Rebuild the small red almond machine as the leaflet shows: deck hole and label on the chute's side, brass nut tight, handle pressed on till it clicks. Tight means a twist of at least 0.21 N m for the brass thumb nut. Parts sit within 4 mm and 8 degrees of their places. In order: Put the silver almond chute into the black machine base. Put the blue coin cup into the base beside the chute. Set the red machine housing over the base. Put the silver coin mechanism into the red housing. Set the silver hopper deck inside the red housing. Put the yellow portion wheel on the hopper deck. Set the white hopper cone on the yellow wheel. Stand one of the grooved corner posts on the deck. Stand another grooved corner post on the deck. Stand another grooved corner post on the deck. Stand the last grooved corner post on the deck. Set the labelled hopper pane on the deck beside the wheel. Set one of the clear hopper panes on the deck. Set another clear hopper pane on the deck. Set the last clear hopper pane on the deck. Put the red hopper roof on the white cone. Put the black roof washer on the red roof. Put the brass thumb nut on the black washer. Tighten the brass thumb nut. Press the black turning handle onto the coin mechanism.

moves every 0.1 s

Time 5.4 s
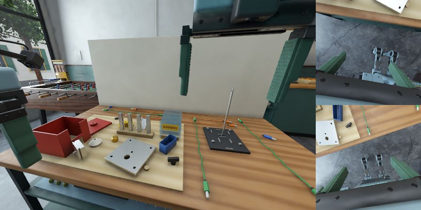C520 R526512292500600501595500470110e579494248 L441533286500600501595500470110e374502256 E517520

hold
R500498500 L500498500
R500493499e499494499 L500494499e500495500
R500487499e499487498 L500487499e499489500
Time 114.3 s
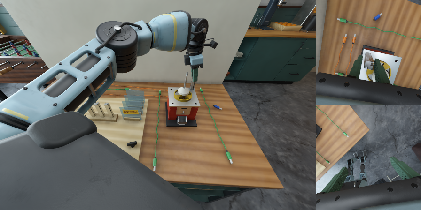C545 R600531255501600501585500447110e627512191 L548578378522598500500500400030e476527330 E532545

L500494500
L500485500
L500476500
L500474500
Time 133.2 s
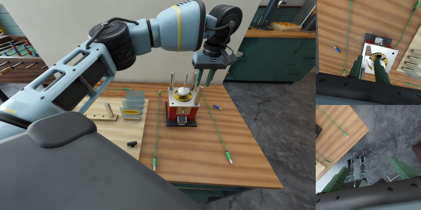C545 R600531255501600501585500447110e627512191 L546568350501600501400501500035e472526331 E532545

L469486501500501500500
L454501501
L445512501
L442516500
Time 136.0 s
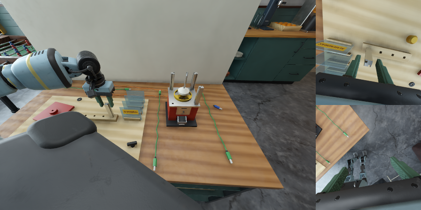C545 R600531255501600501585500447110e627512191 L439602350501600500400501505040e376545305 E532545

L500509500
hold
hold
L500500500500500500460
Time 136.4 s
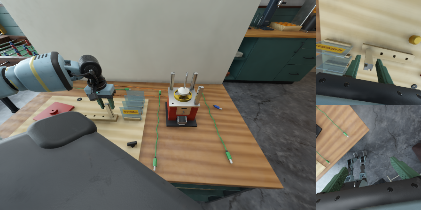C545 R600531255501600501585500447110e627512191 L439604350501600500400501505040e376545305 E532545

hold
hold
hold
hold
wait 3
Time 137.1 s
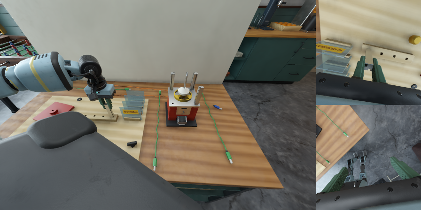C545 R600531255501600501585500447110e627512191 L439604350501600500400501505018e376545305 E532545

L500494500
L500488500
L500484500
L500481500
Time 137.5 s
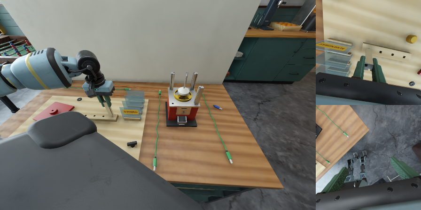C545 R600531255501600501585500447110e627512191 L439599350501600500400501505018e376545305 E532545

L501468500
L504453500
L510443500
L519443500
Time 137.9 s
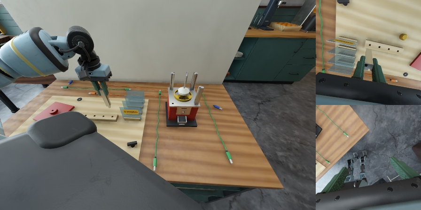C545 R600531255501600501585500447110e627512191 L442579350501600501400501505018e378543307 E532545

L537459500500499501500e526484530
L553478500e536482535
L562491501500499500500e542483535
L564497500e546487533
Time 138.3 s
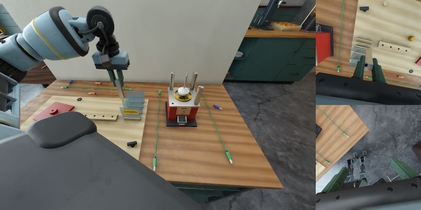C545 R600532255501600501585500447110e627512191 L464570350500600500400500504018e392536321 E532545

L564498500500499499500e550487530
L563499500500499500500e552487526
L564499500500499500500
L565499500500499499500
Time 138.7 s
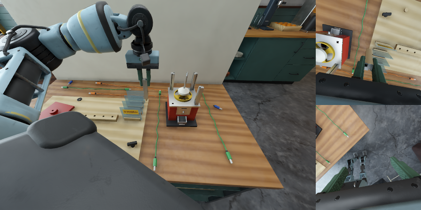C545 R600531255501600501585500447110e627512191 L491569350500600500400500502018e415531332 E532545

L565499500500499499500
L563500500
L553505500501499500500
L539509500
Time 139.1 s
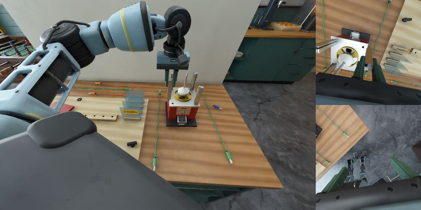C545 R600531255501600501585500447110e626512191 L516570350500600500400500501018e439529337 E532545

L520507500
L506503500
L500500501500500499500
hold
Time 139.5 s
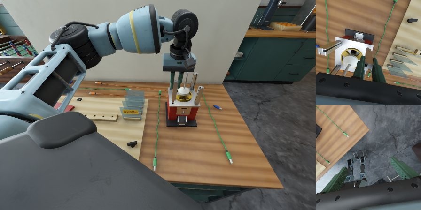C545 R600531255501600501585500447110e627512191 L519572350501600500400501501018e445529337 E532545

L500501500
L500505500
L499509501
L499511501
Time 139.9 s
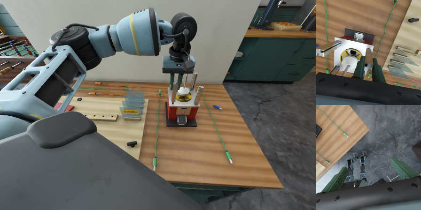C545 R600531255501600501585500447110e627512191 L519574350501600500400501501018e444530337 E532545

L499512500
L500511500
L500510500
L500506500
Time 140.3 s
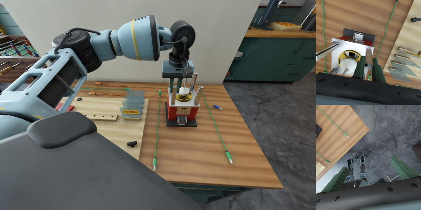C545 R600531255501600501585500447110e627512191 L519578350501600500400501501018e444533338 E532545

hold
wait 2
L500502500500500500512
hold
hold
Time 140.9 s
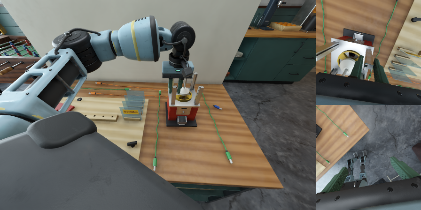C545 R600531255501600501585500447110e627512191 L519579350501600500400501501030e444533338 E532545

hold
L500493500
L500484500
L500476500e502487498
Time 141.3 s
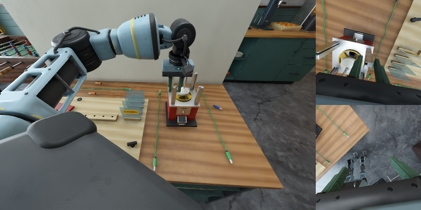C545 R600531255501600501585500447110e627512191 L519577350501600500400501500030e444532337 E532545

L500474500e501484497
L495474500500503500496
L488473500500510500500
L477480499500520500500
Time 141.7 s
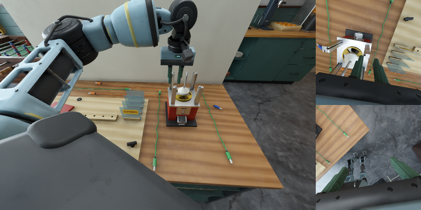C545 R600531255501600501585500447110e626512191 L517564350501600500400501507026e442526336 E532545

L466494498500529500500
L458507498500535500500
L457514499499537500500
L457518499500537500500
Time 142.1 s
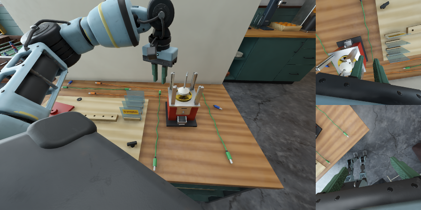C545 R600531255501600501585500447110e627512191 L501565349501600500415501553026e427529335 E532545

L458523498500537500500
L458529497500537500500
L457534498500537501500e458516485
L457539499500537501500
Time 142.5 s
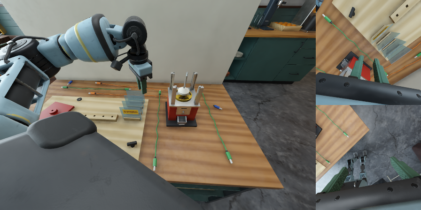C545 R600531255500600501585500447110e627512191 L482578348501600501455500589026e408537331 E532545

L459544498500536500500
L464546498499531500500
L473541499500524500500
L484530499500515500500
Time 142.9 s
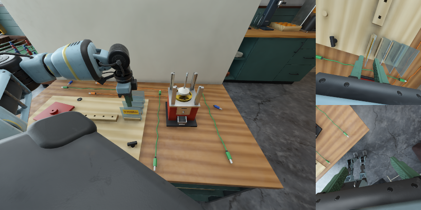C545 R600532255501600501585500447110e627512191 L467596348501600500499500600026e395544323 E532545

L494514499
L499503500500501500500
hold
hold
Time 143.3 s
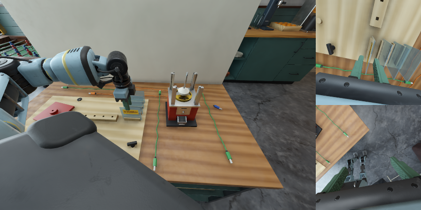C545 R600532255501600501585500447110e627512191 L466600348501600500504500600026e393545322 E532545

L502509502
L504518504
L504523503
L502522501
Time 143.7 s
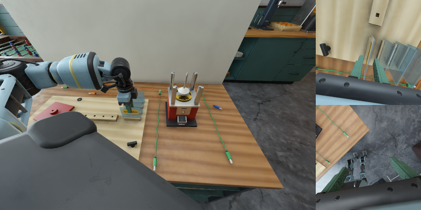C545 R600532255501600501585500447110e627512191 L467606349501600500504500600026e394547323 E532545

L500514500
hold
hold
L500500500500500500474
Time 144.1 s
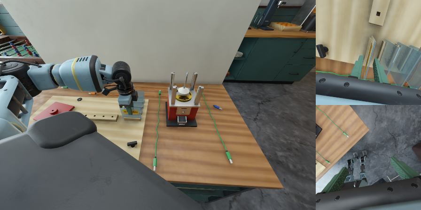C545 R600531255501600501585500447110e627512191 L467610349501600500504500600026e395548323 E532545

hold
hold
hold
hold
hold
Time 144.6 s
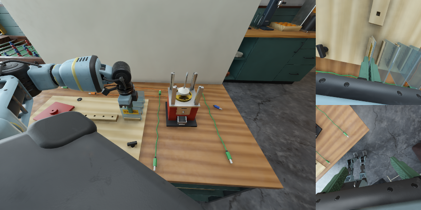C545 R600532255501600501585500447110e627512191 L467610349501600500504500600002e395548323 E532545

L499490500
L501480499
L507471495e504489503
L513466489
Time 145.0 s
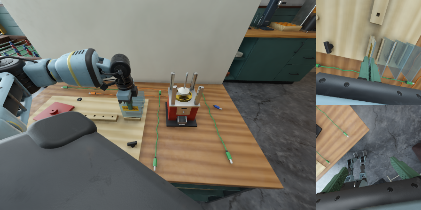C545 R600531255501600501585500447110e627512191 L469601347501600501504499600002e395546323 E532545

L520456484
L525449482500499501500
L527446482
L530447484
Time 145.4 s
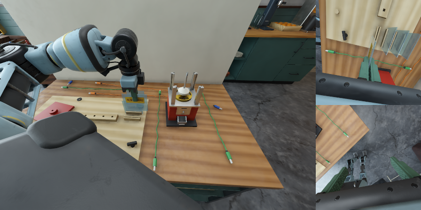C545 R600531255501600501585500447110e627512191 L479579340500600501503499600002e403539328 E532545

L533448488e535474514
L538450492500499500500
L543455498
L549462504e549469508
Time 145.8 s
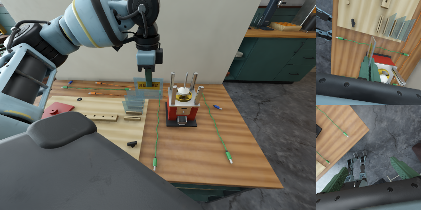C545 R600531255501600501585500447110e627512191 L496558337500600500502500600002e420528334 E532545

L554470511500499499500e552469503
Re500499498 L557477516500499499500e554470498
L558485520500499500500e557476495
L557492521
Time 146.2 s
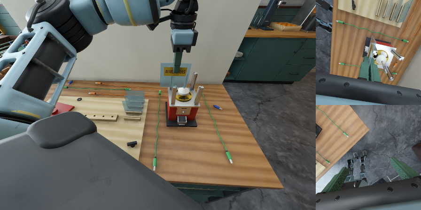C545 R600531255501600501585500447110e627512191 L520549344500600499501501600002e444516333 E532545

L549500518
L536507514501500499500
L519508509
hold
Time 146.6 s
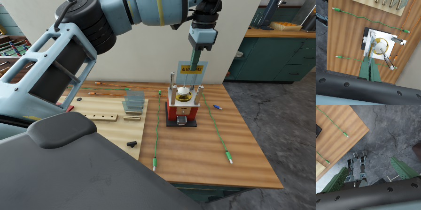C545 R599531255501600501585500447110e626512191 L533550349500600500501500600002e461515331 E532545

hold
hold
L499506500
L499510500500499500500
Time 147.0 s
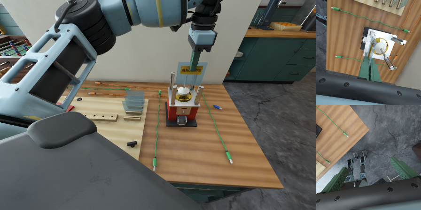C545 R600531255501600501585500447110e626512191 L533552349501600500500500600002e460516331 E532545

L499511500
L500509500
hold
hold
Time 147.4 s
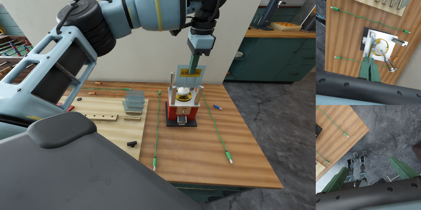C545 R600531255501600501585500447110e626512191 L533554349500600501500499600002e460517332 E532545

hold
hold
L500501500
L501498500
L501497500
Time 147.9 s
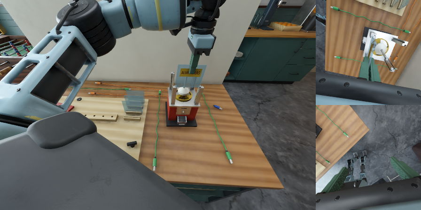C545 R600531255501600501585500447110e626512191 L533553349500600500500500600002e460517332 E532545

L501498500
L501503500
L501506500
L500505500
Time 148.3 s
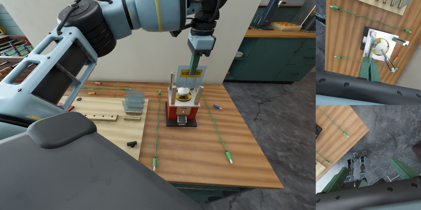C545 R600531255501600501585500447110e626512191 L533555349501600500500500600002e460518332 E532545

hold
hold
hold
L500513500
L500526500
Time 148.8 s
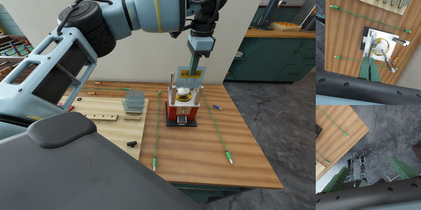C545 R600531255501600501585500447110e626512191 L533557349501600500500500600002e460519333 E532545

L500535501
L500536501
L500536500
L499532499
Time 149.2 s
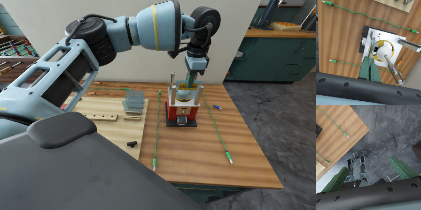C545 R599531255501600501585500447110e626512191 L533572349501600500500500600002e458526335 E532545

L499523500
L499515500500500500513
L499507500
hold
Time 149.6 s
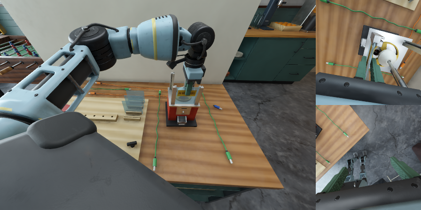C545 R600531255501600501585500447110e626512191 L533579349501600500500500600015e457530336 E532545

hold
hold
hold
hold
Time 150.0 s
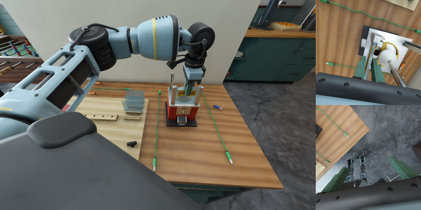C545 R600531255501600501585500447110e626512191 L533579349501600500500500600015e457530336 E532545

L500490500e501491498
L500480500
L500474500
L498476500500500501511
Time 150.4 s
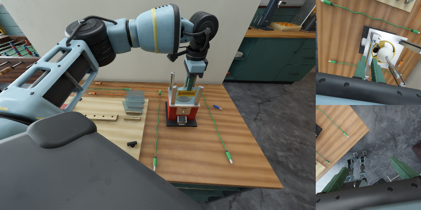C545 R600531255501600501585500447110e627512191 L533571349501600500500500600015e458526335 E532545

L490474502
L479476504500501502500
L460488507500501504500
L445502509500501505500
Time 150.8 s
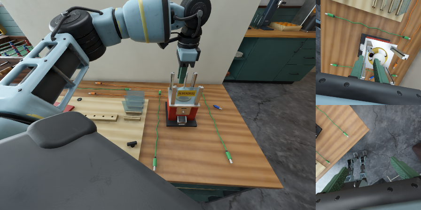C545 R600531255500600501585500447110e626512191 L521564351497600501501499600026e451522335 E532545

L440513510500501505500
L442518510500501505500
L444524509500501506500
L446528508500501506500e458512496
